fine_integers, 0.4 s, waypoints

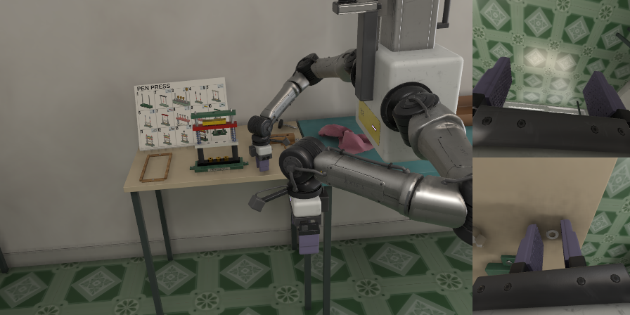R 381 -405 778, 0 0 -100, -26 96 0, 26. L 340 420 1049, 0 0 -100, 0 -100 0, 94. Base. Camera 457 1200 1628, 1 -89 -45, -100 2 -8
38053,-40505,77781,4160,-31118,18,2586,34013,41960,104867,31415,9,0,9400,0,0,0

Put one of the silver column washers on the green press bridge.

38044,-40478,76998,4158,-31116,20,2586,34022,41965,104873,31415,9,1,9400,15,0,0
